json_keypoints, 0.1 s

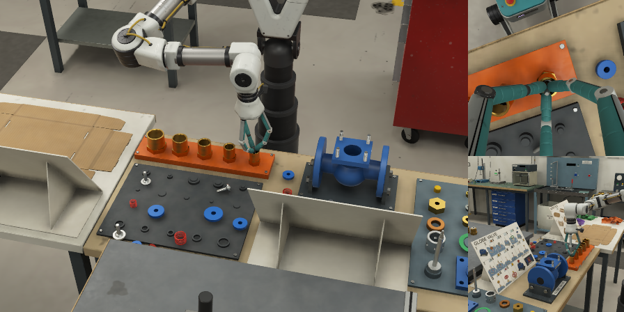R 395 -1 74, -10 5 -99, 76 64 -5, 4, tips 0 -6 199, 7 5 199, -9 5 199. Base. Camera 2012 364 1445, -74 -19 -65, -24 97 -2
{"arm": {"points": [407.7, -7.6, 192.8, 386.2, -8.7, 74.2, 404.1, 6.4, 73.1], "thumb": [0.0, -6.1, 199.1], "index": [6.7, 4.7, 199.2], "middle": [-8.7, 5.4, 199.2]}, "base": [0.0, 0.0, 0.000]}

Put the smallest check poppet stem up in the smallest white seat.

{"arm": {"points": [407.8, -7.8, 193.0, 385.6, -9.4, 74.4, 405.0, 7.0, 73.3], "thumb": [0.0, -6.6, 198.8], "index": [7.7, 5.7, 199.1], "middle": [-9.7, 6.4, 199.2]}, "base": [0.0, -0.1, 0.000]}
